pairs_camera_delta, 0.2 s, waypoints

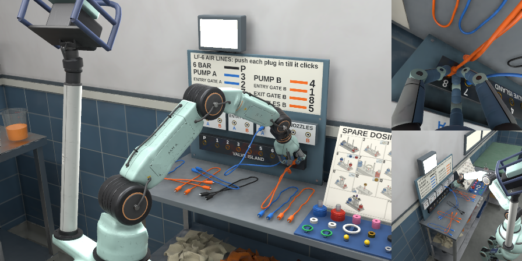R 376 117 1824, 35 61 71, -83 -15 53, 4, tips 0 -21 144, 5 2 147, -5 1 147. Base. Camera 1677, -3 -95 -32

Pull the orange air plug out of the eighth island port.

position x=-1 y=+1 z=-2 rotation rx=+0.0 ry=+0.1 rz=+0.0 grip=+45 thumb thumb_x=+0 thumb_y=+32 thumb_z=-22 index index_x=-43 index_y=-24 index_z=-51 middle middle_x=+42 middle_y=-22 middle_z=-50 | base forward=+0 left=+0 turn_left=+0.0
